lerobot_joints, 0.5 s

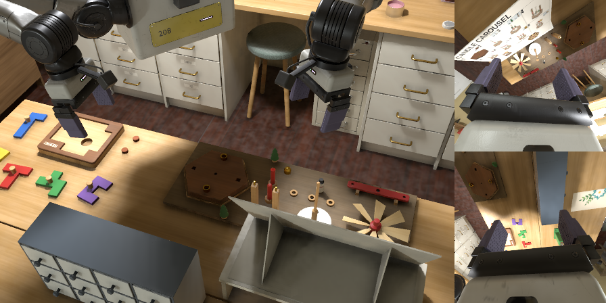R joints -7 122 16 127 -61 65 -2, 389 -343 525, 18 12 -98, 66 -75 3, 94. L joints 102 12 -82 63 -78 97 -39, 622 27 543, 0 -17 -99, -100 3 0, 94. Torso joints 732. Base. Camera 1169 -419 1149, -63 30 -72, 47 88 -5
{"right_j1.pos": -6.7, "right_j2.pos": 122.1, "right_j3.pos": 15.7, "right_j4.pos": 126.7, "right_j5.pos": -61.1, "right_j6.pos": 64.9, "right_j7.pos": -1.8, "right_grip.pos": 100, "left_j1.pos": 101.6, "left_j2.pos": 12.3, "left_j3.pos": -81.7, "left_j4.pos": 62.6, "left_j5.pos": -78.4, "left_j6.pos": 97.0, "left_j7.pos": -38.7, "left_grip.pos": 100, "t1.pos": 731.5, "forward.pos": 0.0, "left.pos": 0.0, "turn_left.pos": 0.0}

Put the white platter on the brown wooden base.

{"right_j1.pos": -6.7, "right_j2.pos": 122.1, "right_j3.pos": 15.7, "right_j4.pos": 126.7, "right_j5.pos": -61.1, "right_j6.pos": 64.9, "right_j7.pos": -1.8, "right_grip.pos": 100, "left_j1.pos": 97.0, "left_j2.pos": 20.1, "left_j3.pos": -84.2, "left_j4.pos": 77.9, "left_j5.pos": -82.8, "left_j6.pos": 89.5, "left_j7.pos": -20.8, "left_grip.pos": 59, "t1.pos": 731.5, "forward.pos": 0.0, "left.pos": 0.0, "turn_left.pos": 0.0}
